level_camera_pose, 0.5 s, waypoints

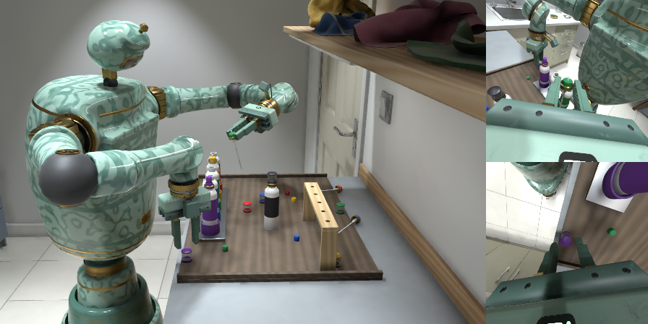R -134 509 928, 0 100 0, 86 0 51, 34. L -24 328 1207, -70 37 -61, -66 -1 75, 24. Base. Camera 570, 0 32 95, 100 0 0
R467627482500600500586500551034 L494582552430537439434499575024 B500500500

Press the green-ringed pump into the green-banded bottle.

L481576546407509465465500594000
